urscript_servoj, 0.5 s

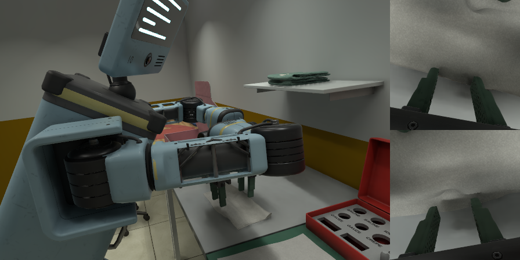R joints 121 12 -101 113 83 -80 95, 384 14 39, 4 1 -100, 12 -99 -1, 42. L joints 121 16 -101 91 94 -80 -97, 492 29 38, -6 0 -100, -14 99 1, 44. Torso joints 355. Base. Camera 134 -691 466, 25 94 -24, 95 -28 -10
servoj([2.1065, 0.2056, -1.7557, 1.9678, 1.4530, -1.3962, 1.6549]) # right
rq_move(157) # right
servoj([2.1123, 0.2731, -1.7593, 1.5934, 1.6349, -1.4013, -1.6919]) # left
rq_move(154) # left
set_torso([0.355])
set_base([0.000, 0.000, 0.0000])

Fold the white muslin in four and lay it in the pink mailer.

servoj([2.0988, 0.1953, -1.7560, 1.9485, 1.4486, -1.3976, 1.6906]) # right
servoj([2.1054, 0.2646, -1.7604, 1.5875, 1.6269, -1.4008, -1.7359]) # left
